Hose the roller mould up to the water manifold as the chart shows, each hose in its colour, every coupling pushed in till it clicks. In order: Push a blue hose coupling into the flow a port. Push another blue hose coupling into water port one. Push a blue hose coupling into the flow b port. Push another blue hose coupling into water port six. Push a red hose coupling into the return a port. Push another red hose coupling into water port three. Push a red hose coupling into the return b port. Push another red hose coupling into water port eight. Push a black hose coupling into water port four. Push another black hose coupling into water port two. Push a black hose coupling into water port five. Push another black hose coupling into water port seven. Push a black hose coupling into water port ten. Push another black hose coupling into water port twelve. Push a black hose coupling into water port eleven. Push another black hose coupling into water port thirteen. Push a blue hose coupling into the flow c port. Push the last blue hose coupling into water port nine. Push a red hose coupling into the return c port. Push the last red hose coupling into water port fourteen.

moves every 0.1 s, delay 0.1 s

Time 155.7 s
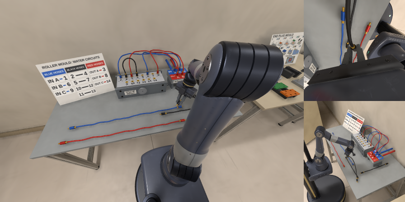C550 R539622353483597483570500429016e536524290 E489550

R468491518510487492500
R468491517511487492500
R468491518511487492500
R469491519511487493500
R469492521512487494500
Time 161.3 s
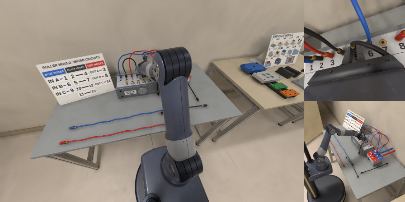C550 R480622428484569571598501521016e514538319 E489550

R501512499
R501509499
R501507499
R501506499
hold
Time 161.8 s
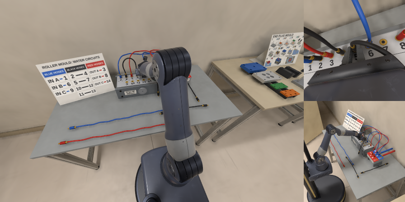C550 R480622428485569571598500521016e514538318 E489550

hold
hold
hold
R501503499
R501501499498500499510
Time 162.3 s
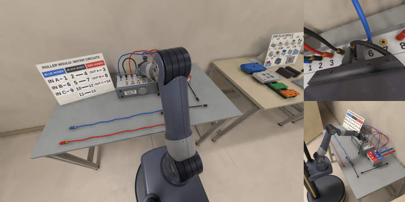C550 R480622428485569570598500521016e514538318 E489550

R501500499
R501500499499500500500
R501499499
hold
hold
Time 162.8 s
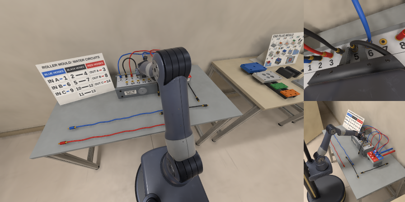C550 R480622427485570569598500521026e514538318 E489550

hold
hold
R503493490
R505485480
R506476471
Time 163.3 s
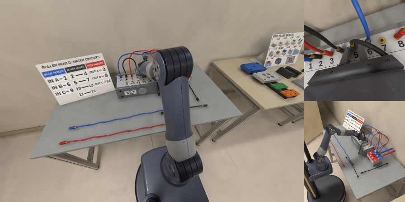C550 R481619423485570569598500521026e515535314 E489550

R507471465500501499500
R508465463498503497500
R509463462496506495534
R513465460496507494500
R517473459496507494500
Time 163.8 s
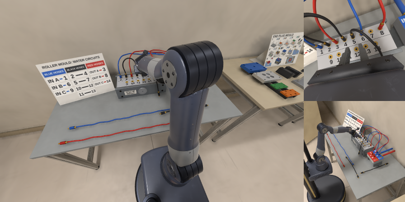C550 R486602403494573568599495514037e521525293 E489550

R524495461495507494500
R529519466495507494500
R530536473495507495500
R529543479495507495500
R526547483495507495500
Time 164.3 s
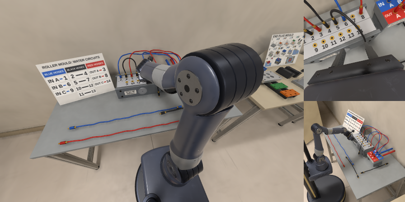C550 R500612387510579561599486502060e525523285 E489550

R523547485495507495500
R518541487495505496500
R512532491497503497500
R507522494498502498500
R504514497
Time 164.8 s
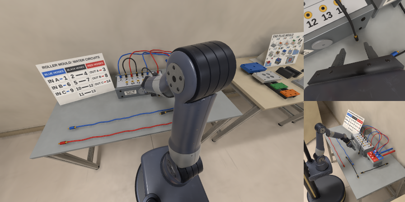C550 R508632381520582554598479495060e521526294 E489550

R502506498
R501502499
R501500500
R501500500
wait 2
R504505502499497501475
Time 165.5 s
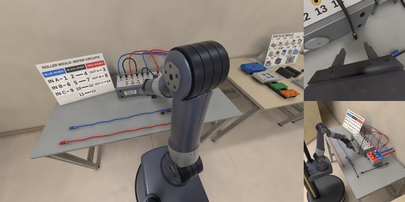C550 R509634381520582554598479495060e521526295 E489550

R509511505498493502500
R513516509497490502500
R513518512496488503500
R510518516496488503500
R507516519497489502500
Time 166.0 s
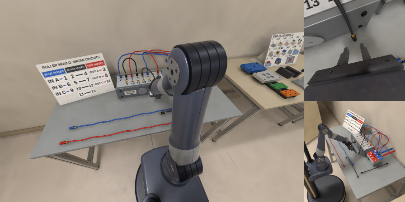C550 R514641386509585552598483512035e524528303 E489550

R502511518498493501500
R500507516
R499504510
R499502505
hold
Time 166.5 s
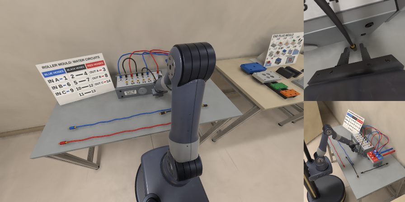C550 R514646394503587550597485521035e524532310 E489550

hold
R501499500501500500466
hold
R500499499500500500500
R500499499
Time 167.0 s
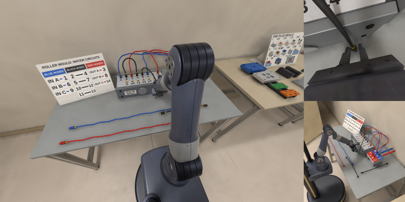C550 R514646394503586551597484520018e524532310 E489550

hold
hold
hold
hold
R501488500
R501475500501500501500
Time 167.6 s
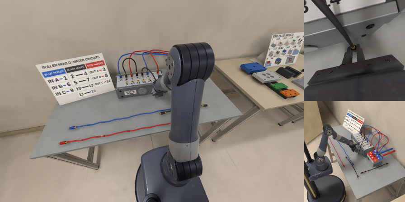C550 R514645394503586550597484520015e524531309 E489550

R500462499503500503500
R500454500505499504500
R500447503507499505500
R498446507508500506500
R494449518508500507500
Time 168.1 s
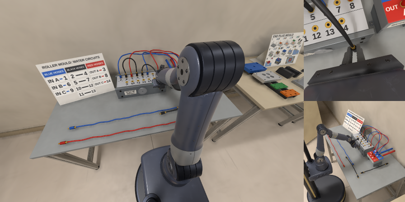C550 R513619396496581559598490520015e528525292 E489550

R490457531508499507500
R486473543508499507500
R484488550508499507500
R483500553506499505500
R484507550504500503500
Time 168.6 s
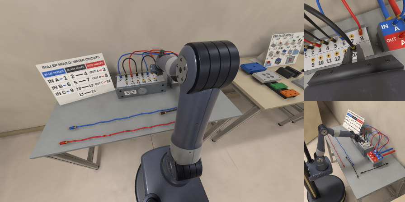C550 R506607419486572568598499521015e526528303 E489550

R487514540
R491517528
R495515516
R499511506
R500506501
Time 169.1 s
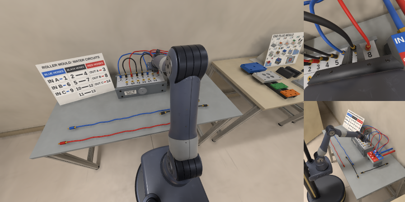C550 R501615432485570570598500521015e523536317 E489550

R501502500
hold
hold
hold
R500503499
R500507499
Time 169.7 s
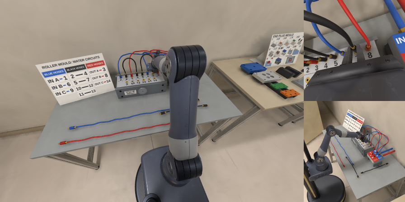C550 R501616433485570570598500520015e523536318 E489550

R500507500
R500505500
R500504499
R501504499
R501505499
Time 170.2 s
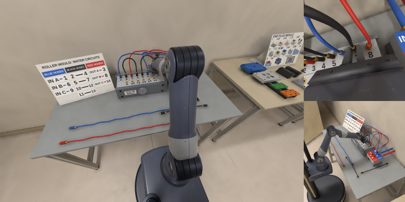C550 R501619433485570570598500521015e523537319 E489550

R500507500
R500506500500500500500
hold
hold
R501508500
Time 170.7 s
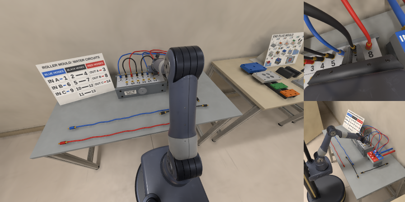C550 R501620433485570570598500521015e523537319 E489550

R501512500
R500515500
R500517500
R500515500
hold
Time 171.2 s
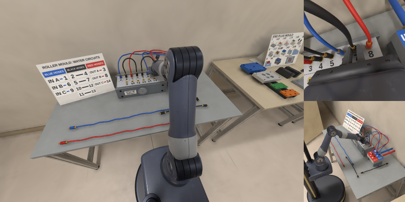C550 R501622433485568572598500520015e523538321 E489550

R500510500
R501507500
hold
hold
R501503499
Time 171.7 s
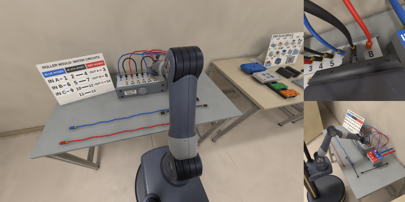C550 R501621433485569571598500521015e523538320 E489550

R501501498498500500510
R501500498
hold
hold
hold
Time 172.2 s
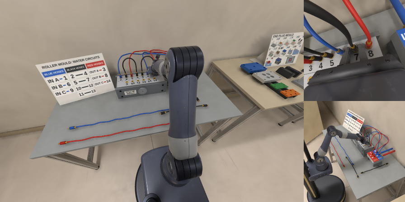C550 R501622432485570570598500521025e523538320 E489550

hold
R502493490
R505485479
R507476470499500500500
R508470465496500499500
R508464462490500497500
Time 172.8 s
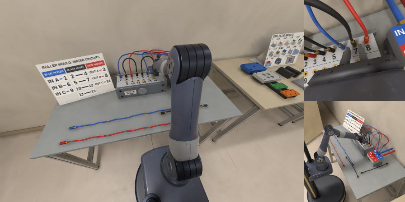C550 R503614423485571569598500521025e525530307 E489550

R509462462484500496521
R515463463481500496500
R524469465481500496500
R536482470481499496500
R546495476480500496500
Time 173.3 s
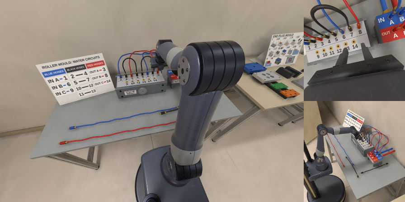C550 R512596404491588546598499521046e529525295 E489550

R551507484480500495500
R552514489480500495500
R552518492480500495500
R552519493481500495500
R552519493481500495500
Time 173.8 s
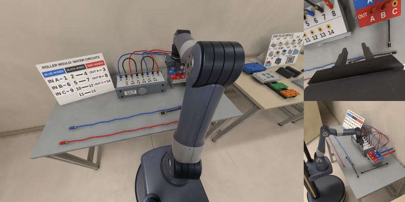C550 R539602396498599512598499522046e535530308 E489550

R553519492481500495500
R552519492481500495500
R551519492481500495500
R550521493481499495500
R549524493481499495500
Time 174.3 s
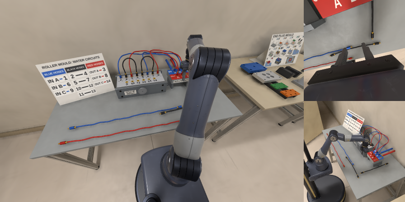C550 R567612392507597477597499523046e546544327 E489550

R545528493482500495500
R541532493483500495500
R529532495486499496500
R519529497490499496500
R509520498
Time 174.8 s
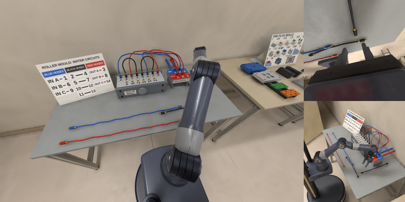C550 R588628390514585449597498524046e555563341 E489550

R505513498498500499500
R502506498
hold
hold
hold
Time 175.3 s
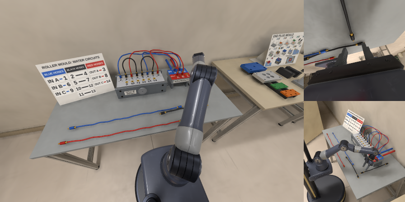C550 R590633389516583446597498525046e556565343 E489550

hold
hold
R499499500
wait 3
R501509493499502500484
R502519488498504501500
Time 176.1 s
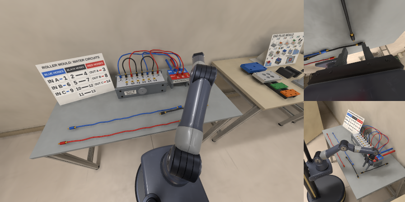C550 R590635389515582445597498524043e556565343 E489550

R503529484497506501500
R503533484496507501500
R501528489
R500520494
R500512497
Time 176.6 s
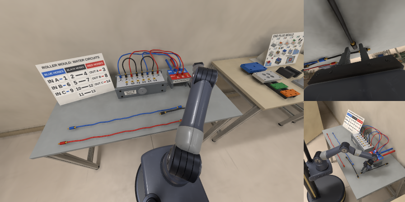C550 R590650383509580440599500516030e559570344 E489550

R500506498
R500502499
hold
hold
R500502499500500500470
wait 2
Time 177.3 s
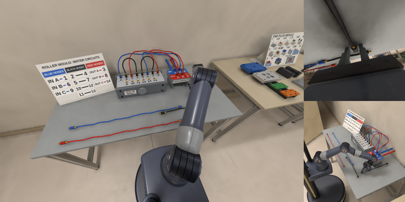C550 R591651383509580440599500516025e559571345 E489550

hold
hold
hold
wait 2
R502492494501500500500
R503481488502500500500
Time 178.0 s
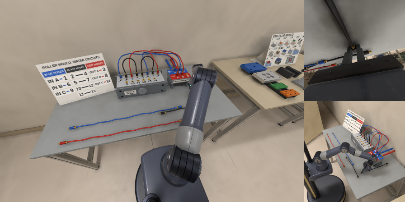C550 R591650382509580441599500516016e559569344 E489550

R503469480505500501500
R502464473508500501500
R502465464510500501500
R502471459511500502500
R500476454512499503500
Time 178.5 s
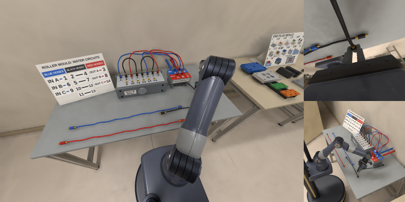C550 R592634366507588454599500516015e557545324 E489550

R496480453512499502500
R485482457512500502500
R472483464512500502500
R459486477512500502500
R450489490512499503500
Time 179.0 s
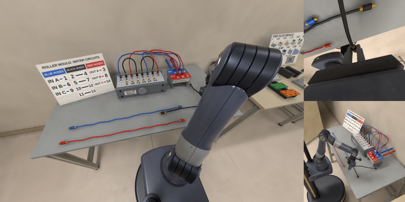C550 R581625346505597476599500517015e545526295 E489550

R447492500513499503500
R446493505513500503500
R445494507513500503500
R445494508513500503500
R445494508514499503500
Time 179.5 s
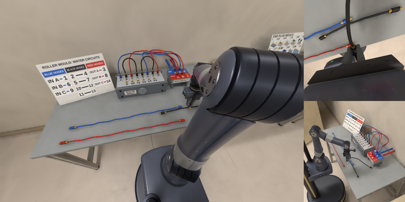C550 R552621348501600500598499518015e534522276 E489550

R446494508513499503500
R445494508513500504500
R445494509514500504500
R444494509514499503500
R444494509513499503500
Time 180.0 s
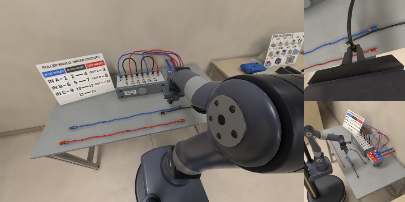C550 R522618352496597524598499518015e532522263 E489550

R445493510513499504500
R444493512514499504500
R446493518514499503500
R448493524513499503500
R452493532513499504500
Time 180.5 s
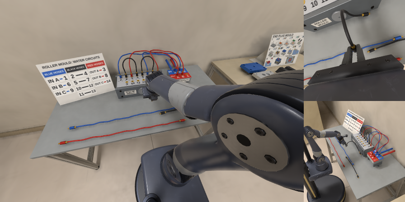C550 R494615359491588547598499519015e533521267 E489550

R456493538514499504500
R462493543514499503500
R466493548514499503500
R470494550514499503500
R472494552514499503500
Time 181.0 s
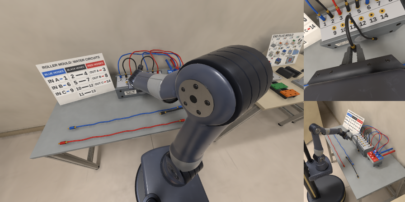C550 R474611382486573567598500521015e522523284 E489550

R474496551510500503500
R475499550507500502500
R480504542
R486508533502500500500
R493509521
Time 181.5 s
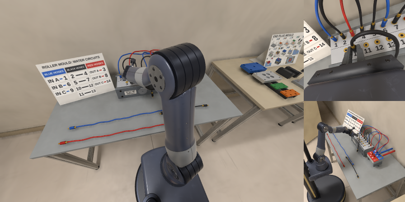C550 R462612405484565574598500521015e511530301 E489550

R497509511
R500505504
hold
R501499500
hold
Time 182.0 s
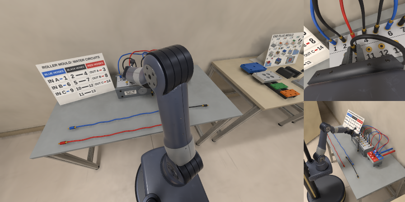C550 R461615408484565575598500521015e510532304 E489550

hold
hold
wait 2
R502500500
hold
hold
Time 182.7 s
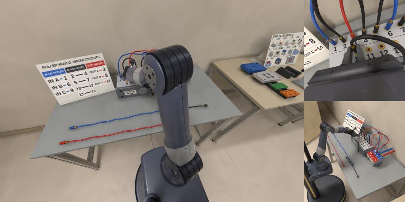C550 R462615408484565575598500521015e510532304 E489550

hold
R502503500
R502506500
R502507500
R501505499
R501504499
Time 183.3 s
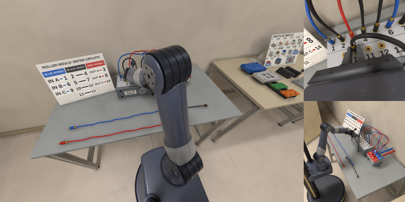C550 R462618408484565575598500521015e509532305 E489550

R501503499
R501503500
R502504500500500499500
hold
hold
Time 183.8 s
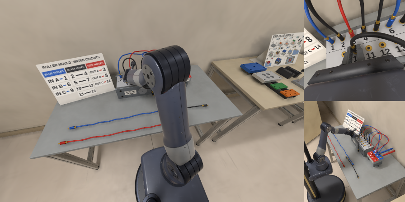C550 R462619408484564575598500521015e509533306 E489550

hold
R502502500500500500507
hold
hold
hold
R502502499
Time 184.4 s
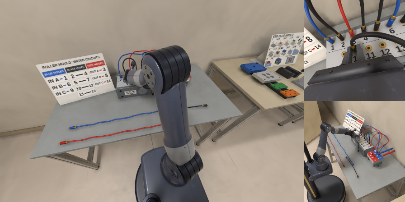C550 R462619408483564575598500522016e509533306 E489550

hold
R502502498
hold
hold
R502502498499501499490
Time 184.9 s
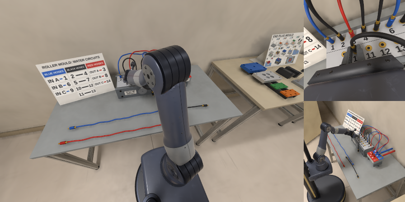C550 R462619408483564575598500521016e509533306 E489550

R502502499
hold
R502503499
hold
R502505499
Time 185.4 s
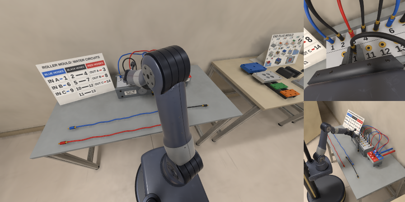C550 R462619408484564575598500521016e509533306 E489550

R502506499
hold
hold
R502508499
R502513499
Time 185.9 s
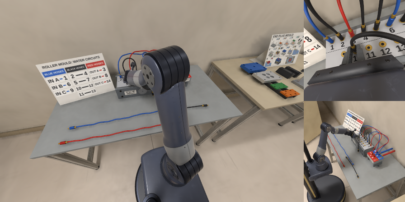C550 R462620408484563576598500521016e508533306 E489550

R502515499
R502517499
R502514499
R502513499497500499500
R502511499
